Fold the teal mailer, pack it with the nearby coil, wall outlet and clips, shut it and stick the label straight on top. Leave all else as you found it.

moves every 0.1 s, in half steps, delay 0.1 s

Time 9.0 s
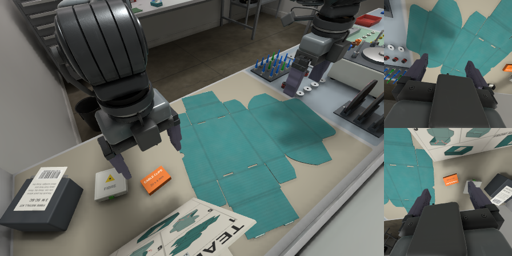C548 R479574297500600500417500444094e449526382 L569574349500600500417500444094e550524437

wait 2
L494502501500496500500
L486506500500490500500
L476510501501484498500
L467512502501478498500
L459514504498472499500
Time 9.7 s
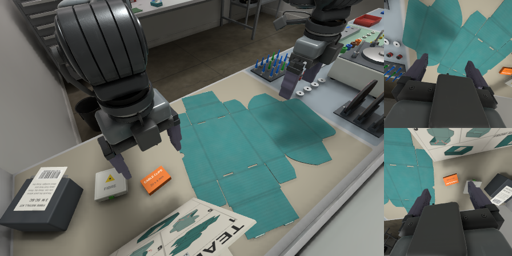C548 R479574297500600500417500444094e449526382 L564576349501600501424501434094e550524438

L451518506498468499500
L442520507501464498500
L436522510501460498500
L432524515498456499500
L429524520498456499500
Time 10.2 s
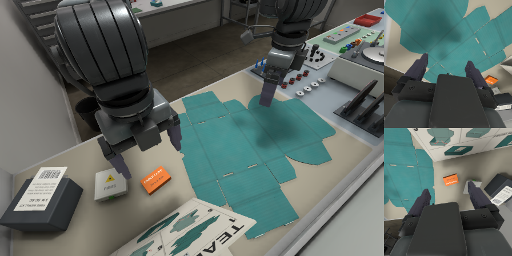C548 R479574297500600500417500444094e449526382 L548581352502600500453501412094e548525442

L426524521499456502500e483504522
L426524521499456502500e484504523
L428522524499456502500
L432520527499460502500
L437518526499464502500
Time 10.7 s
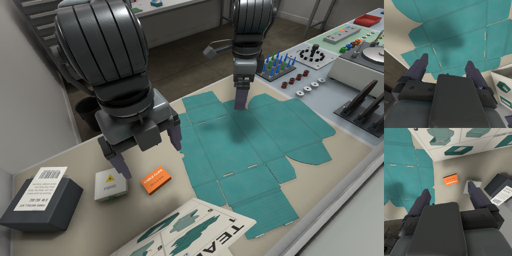C548 R479574297500600500417500444094e449526382 L528588358502600500493500400094e545526447

L445514526499468502500
L451512523499472502500
L461510519501478503500e498502511
L474508514501484503500e501502510
L486504510500488500500
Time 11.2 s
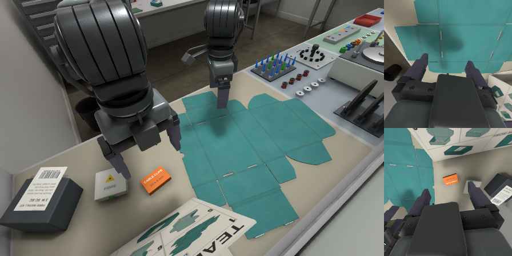C548 R479574297500600500417500444094e449527382 L516591364500600500517500402094e543527449

hold
L497500501
hold
hold
hold
R506500499500498500500
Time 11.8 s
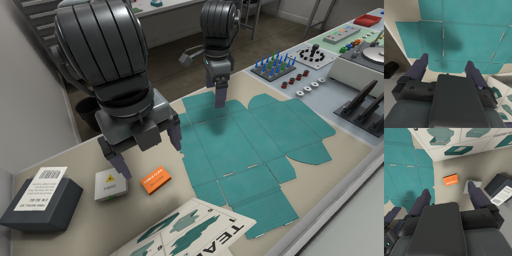C548 R479574297500600500417500444094e449527382 L515591364501600500520500402094e544527450

R522504496497490501500
R550508493494480501500
R579512493493468500500
R604514495491456499500 L503500499
R622518504491446499500e526490457
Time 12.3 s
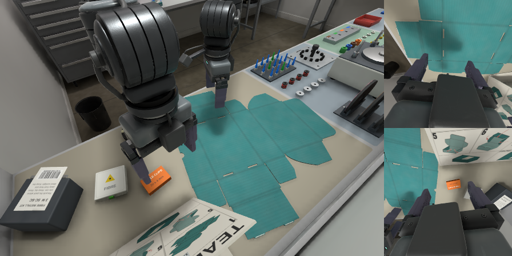C548 R493576295500600496430497429094e451526376 L515591364501600500519500402094e544527450

R630522522491440499500e529486452
R624526537494436498500e525486452
R608532555498436499500e524484453
R587534565503438499500e523482455
R557534567508444503500e521482461
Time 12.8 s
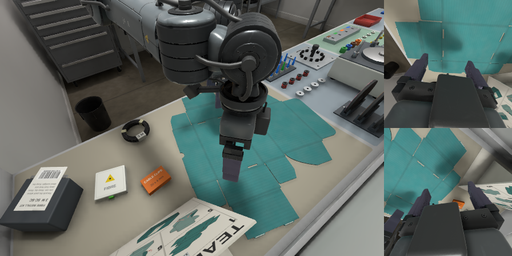C548 R525583305504600491481492402094e457521363 L515591364501600500519500402094e544527450

R531534562508452506500e518484466
R512528551508462506500e513486470
R499520538508474506500e512490479
R497512522507484504500e508492488
R498506511e505496496
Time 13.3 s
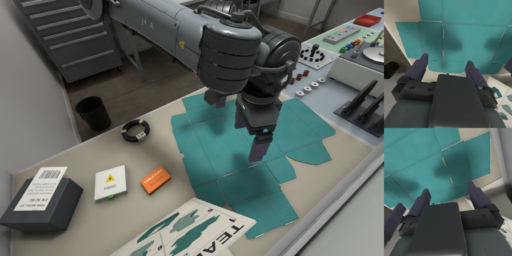C548 R530591318501600499518499402094e461518356 L515591364501600500519500402094e544526450

hold
R500500500
hold
R500502500500500500460 L500502500499500502460
R497524508500500500460 L503524492499500502460
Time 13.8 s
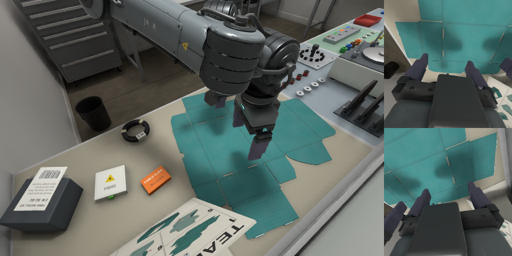C548 R530591319500600500519500402094e461518356 L515591364500600500519500402094e543526450

R495554518500500500460 L507554483500500500460
R492572519 L507570483
R497574512 L503574488
R499574504500500500460 L502576494499500502460
R499574502500500500460 L502572497499500502460
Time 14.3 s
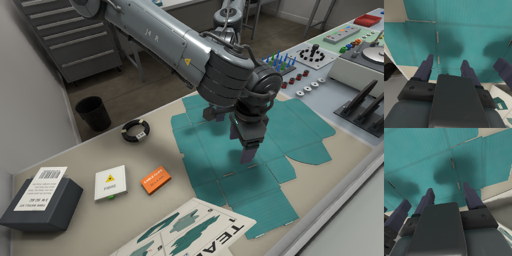C548 R529610323499600500519501402058e459517353 L516610361500600500519500402055e542525442

R500548500498500499460 L500546500500500500460
R500516500498500499460 L500516500500500500460
R501500498500500500471
hold
hold
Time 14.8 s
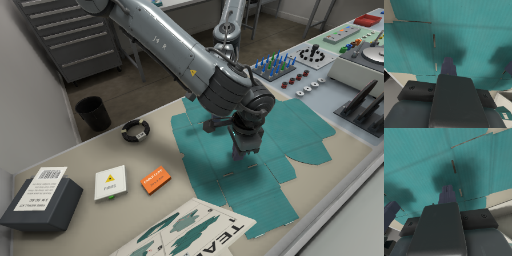C548 R529616323499600500519500402000e462516352 L517616361500600500520500402000e541525440

L499500502
hold
hold
R498518503 L499518502
R498536506 L498536503
R499538504 L498538503
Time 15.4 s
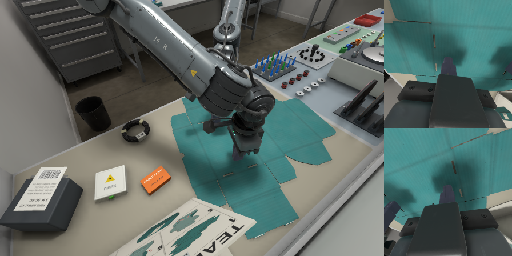C548 R529619323499600500519500402000e464516353 L516619361500600500520500402000e540524438

R500528500 L499528502
R499514497 L500514500
hold
hold
R493506510498506499500 L503506514500506500500
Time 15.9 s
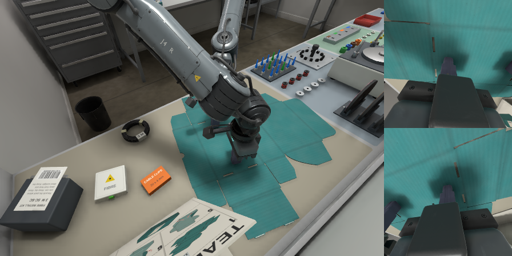C548 R529623324499600501520501402000e466515353 L516623361500600500520500402000e540524437

R488504521498510499500 L506504528500510500500
R483504532500510500500 L508504539500510500500
R484504535502510501500 L508504542500510500500
R482504534502512501500 L507504536502512501500
R483504532500512500500 L507504536502512501500
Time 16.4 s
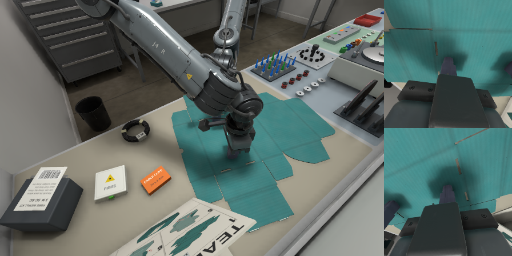C548 R526623330500600500510500400000e458519357 L518623369500600500509500400000e543526445

R483504532500510500500 L506504538502510501500
R483504532500510500500 L508504539502510501500
R485504533500510500500 L507504536500510500500
R485504533502510501500 L507504533500512500500
R484504535502512501500 L508504534503512499500
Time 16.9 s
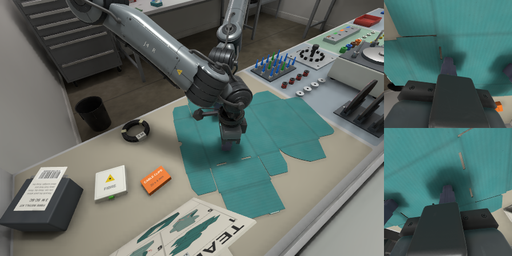C548 R522623337500600500500500400000e451522362 L520623377499600499499499400000e547527454

R484504531500512500500 L507504533503510499500
R489504519 L503504521
hold
L501504506500500500500
hold
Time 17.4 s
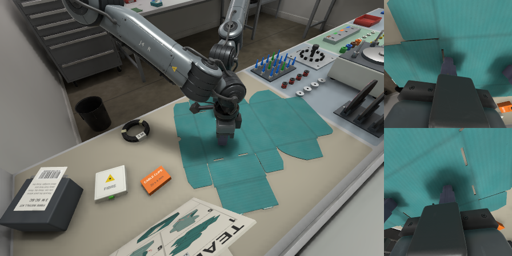C548 R520623341500600499494499400000e448523365 L521623381500600500494500400000e549527457

hold
L501504503
R497498501 L502498504
R486474486 L511476509
R477448463 L519452515e517498536
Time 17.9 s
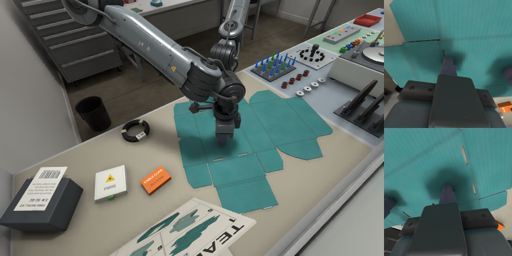C548 R519620341500600500495500400000e446523365 L522621383500600500494500400000e549527460

R460460437 L535460526e524496547
R450486423 L551482539e522494553
R445498420 L558496546
R445502420 L557502545
R451518426 L550520540
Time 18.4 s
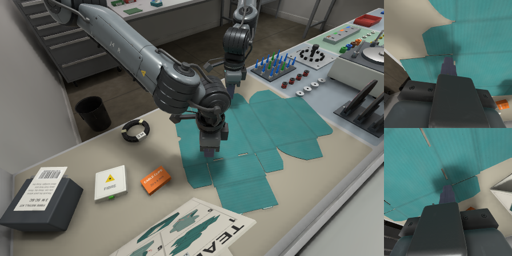C548 R505615321500600500495500400000e439521359 L535615393499600500495500400000e555525474

R460534442 L539536531
R477532466 L522532517
R493522488500500500500 L507522504
R500516500 L500516500
R502514501 L500514500
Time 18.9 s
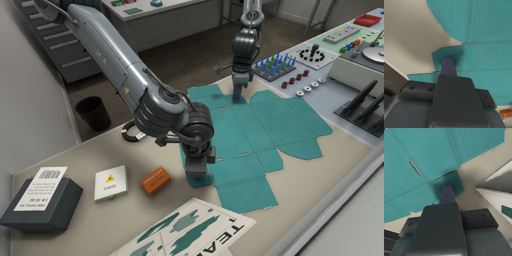C548 R500623312500600500495500400000e441519354 L540623398500600500495500400000e557525475

R502508501 L500508500
R499508502
R489508512500504500500 L506508502500504500500
R476508522500508500500 L513508502500508500500
R466508533502508501500 L517508504500508500500
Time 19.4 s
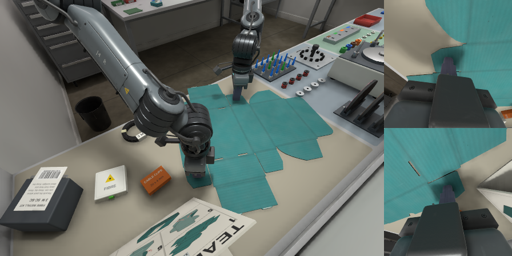C548 R498623314500600499492500400000e439520356 L541623397500600500492500400000e557525475

R467508535502506501500 L518508505500506500500
R478508526502504501500 L513508506500504500500
R488508514
hold
hold
R487508523500504500500 L513508509503502499500
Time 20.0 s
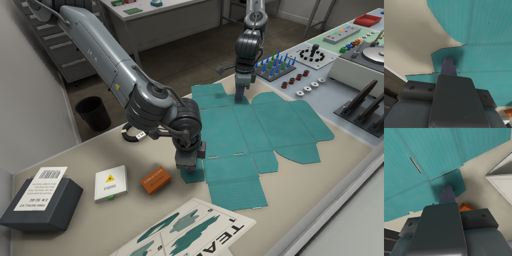C548 R494623317500600500489500401000e434520359 L543623397499600499488499401000e558524475

R479508539500506500500 L522508514503506499500
R476508547502506501500 L524508518501506498500e518496505
R479508546502506501500 L523508520501506498500e520496506
R478508548502508501500 L524508518500506500500
R478508548502508501500 L522508517502506501500
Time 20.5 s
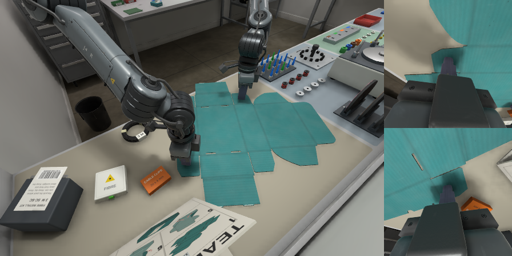C548 R490623325501600499483499401000e426522365 L547623399499600500483499402000e561524477

R479508549502506501500 L522508517503506499500
R481508547502506501500 L523508516501508498500
R483508547502508501500 L528508512501508498500
R486508546502508501500 L536508507503508499500
R491508547502508501500 L539508502503508499500
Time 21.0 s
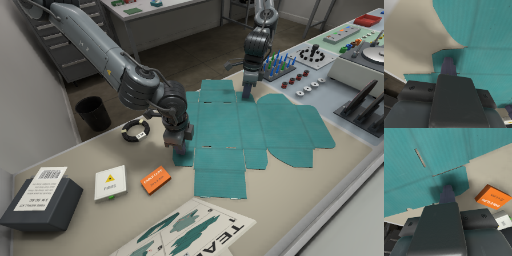C548 R486623335500600499476499403000e420522372 L552623401499600500476499403000e564523478

R491508547502508501500 L539508499501508498500
R492508548503508499500 L538508497501506498500
R494508549503508499500 L537508496500506500500
R496508550502510501500 L537508496500508500500
R497508548502508501500 L534508496501508498500
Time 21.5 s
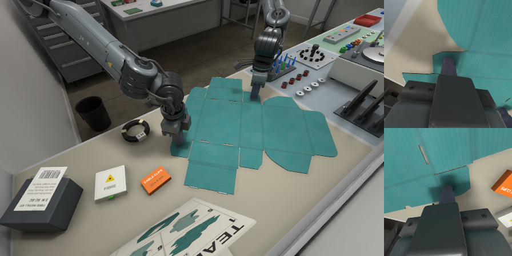C548 R484623345500600499468499405000e416521378 L561623399499600500468500405000e566523475

R497508534 L524508499
R499502519 L513506502500502500500
R509470504 L508494503
R525438488 L505480503
R550450461500502500500 L501468503
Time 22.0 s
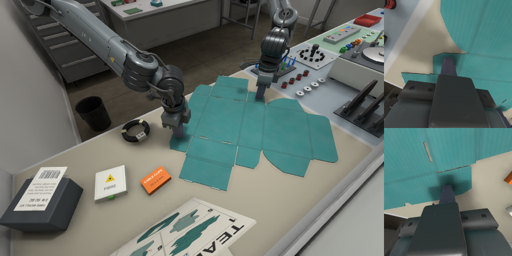C548 R485618350500600500466500406000e415522381 L565622399499600500465500406000e567523475

R569484443 L501468506
R583500437 L506474513e499494519
R582502439 L506480521e504492522
R582502439 L504490529
R580504441 L505498532
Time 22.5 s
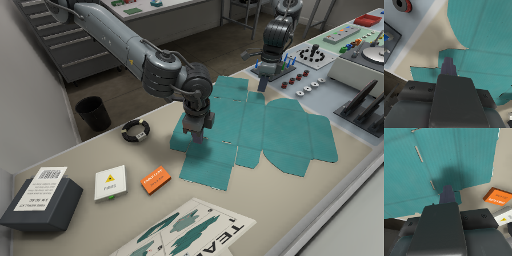C548 R505614334500600500465500406000e438525371 L565614402500600500465500406000e567521482

R580502441 L509502530
R580502438 L508506532
R580502438 L508506532
R574502443 L506504531
R544502467 L503502517
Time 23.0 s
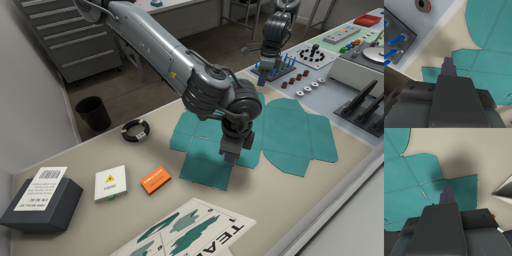C548 R528615317500600500465500406000e464517356 L567615411500600500465500406000e568518489

R511502491
hold
R497500501 L499502502
R503504499 L500504500
R512526501500494500500 L486524500500494500500
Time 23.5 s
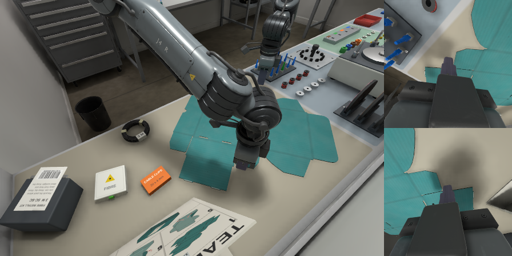C548 R531615314500600500465500406000e466516355 L568615413500600500465500406000e568518489

R518544502500490500500 L474544499500490500500
R511536505500492500500 L481538497500492500500
R505522511 L492522490
R505510518 L495510482
R507502519 L492502480
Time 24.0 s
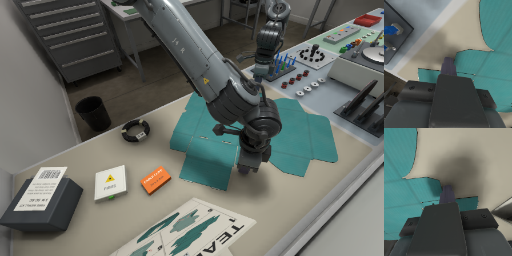C548 R534623316500600500470500405000e476512353 L564623411499600500470500405000e567520485

R503502514 L494500484
L494500484
R502500511
R502498511 L494498484
R504492512 L494490484
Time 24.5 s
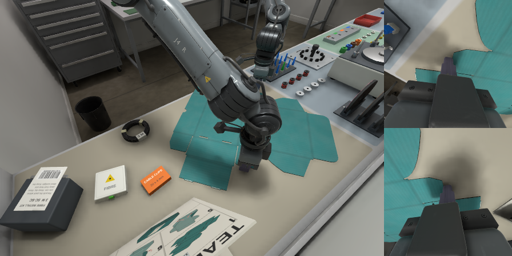C548 R534623317499600499470499405000e474513354 L563623411500600502470502405000e567521484

R503484514 L496480485
R505474518 L495468482
R506468521 L493464481
R506466523 L492462476e494500501
R505472525 L492466476
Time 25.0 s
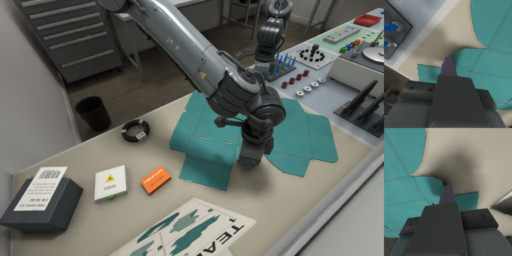C548 R535616318499600499470498405000e468516356 L563617409500600502470502405000e565520485

R502488508 L498482492
R495510489 L502506511
R493540481 L506538521
R495558482 L505558518
R501540496 L505542503
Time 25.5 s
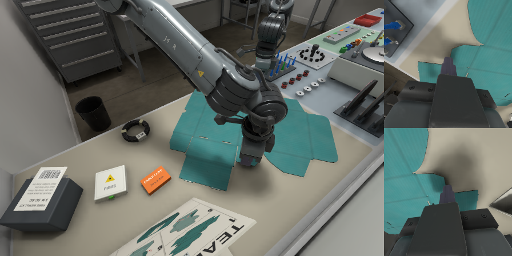C548 R534620317499600500470500405000e473513354 L563619410499600501470500405000e567520486

R503512509 L499512490
R501490513 L493488488
R500476514 L492474487
R503468521 L492466480
R506466528 L491462474
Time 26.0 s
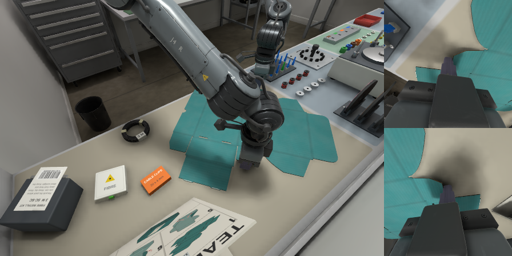C548 R535619318500600500470499405000e469516356 L563619409500600501470501405000e565520485

R508468534 L488464468
R509474540 L485470461
R512482547 L483478453
R515490553 L481486446
R517494554 L482494447
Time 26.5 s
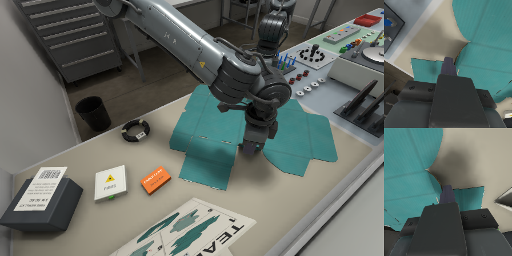C548 R537611328499600500470500404000e465520362 L560611399499600500470500405000e560523479

R518502560 L483502443e502512446
R516514559 L483514443
R516526552 L485524447
R511534538 L488532461
R508538524 L492536476
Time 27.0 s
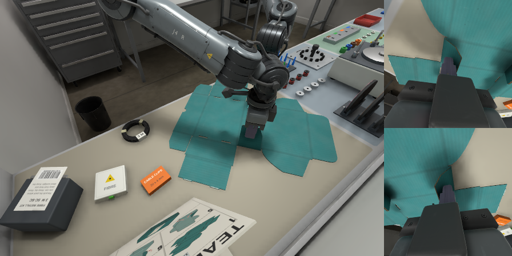C548 R542615343500600500470500405000e466521368 L555615385499600501470500405000e561526464

R503534509 L497536491
R500528500 L500530500
R498518499 L501516503
R499500497 L501500506
R496466488 L504468515
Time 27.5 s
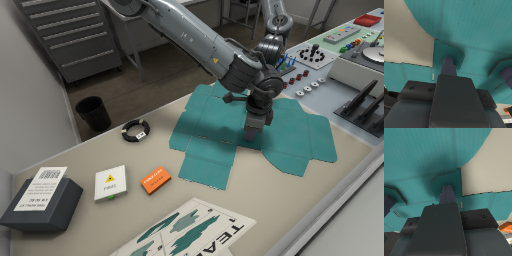C548 R543621345500600500470500404000e470520367 L555621382499600500470500405000e563525461

R491436474 L507436529
R486440460e471504490 L513438542
R482458447 L516458552
R483466443 L519468554
R479470448500498500500 L514470555501502498500e492490552
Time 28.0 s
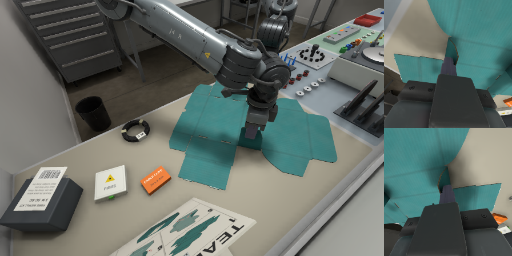C548 R540608335500600500470500405000e463521365 L558608393499600500470500405000e558524477

R466480465500488500500 L491480549500512500500e504488544
R452490482500478500500 L471490540500524500500
R448498492500470500500 L464496536500530500500
R454498493500466500500 L466498533500532500500
R460496492500466500500 L468498529500534500500
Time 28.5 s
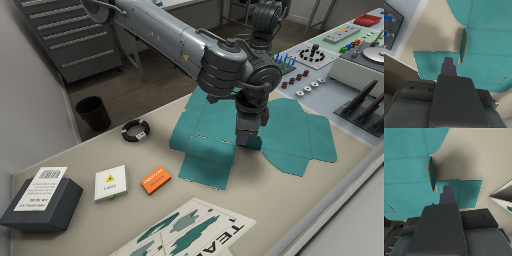C548 R528605328500600500489500401000e454522363 L553604405500600500453500412000e563521487

R458498494500466500500 L469498528502536501500
R457500496500464500500 L467498528502536501500
R456500497500464500500 L464500524500534500500
R457502500502466501500 L466502526500534500500
R457502500502466501500 L464502524500534500500
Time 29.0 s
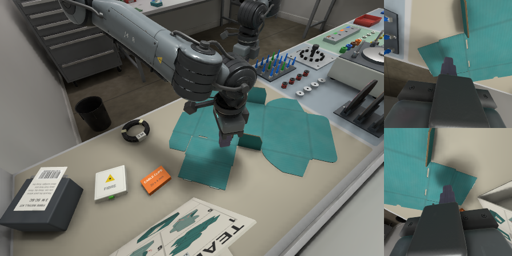C548 R517604326500600500523500403000e445522361 L544604413500600500426500433000e571517489

R458504501500466500500 L463504523500534500500
R457504503500466500500 L462506521500534500500
R456506504500466500500 L462506521500536500500
R458506506500466500500 L463506519500536500500
R457508507500466500500 L463506519502534501500
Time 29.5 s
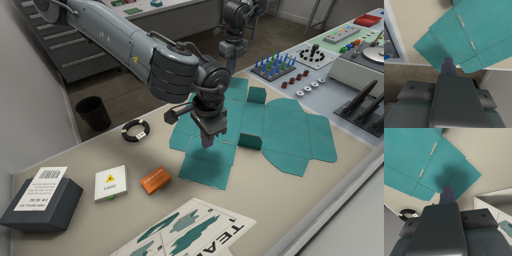C548 R505605327500600500553500415000e433520358 L533605419501600500408501461000e579516485

R458506506500464500500 L461506519502534501500e519500472
R458506506500464500500 L459506518499534502500e519500467
R458508506500466500500 L463508516500534500500
R457510507500466500500 L462508521500534500500
R458510506500466500500 L461510519500536500500
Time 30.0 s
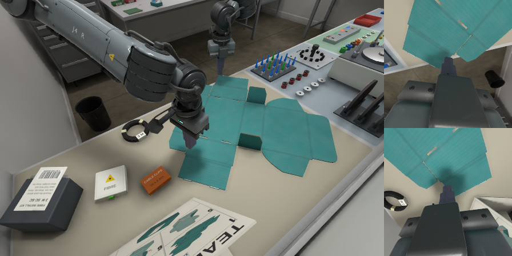C548 R493607329500600500579500438000e422516354 L523607424501600501400501494000e583516477

R463514502500466500500 L466516518500536500500
R462520499500466500500 L469520521500534500500
R463530497500468500500 L472530524502530501500
R466536497500474500500 L476536522502526501500
R481524497500484500500 L487524513500516500500
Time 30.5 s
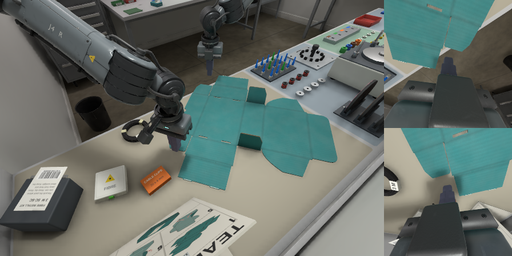C548 R482613329500600500594500466000e415512351 L514614430500600501403500525000e583518467

hold
hold
L500500500
R499506502 L500504500
R500526507500502500500 L501524498
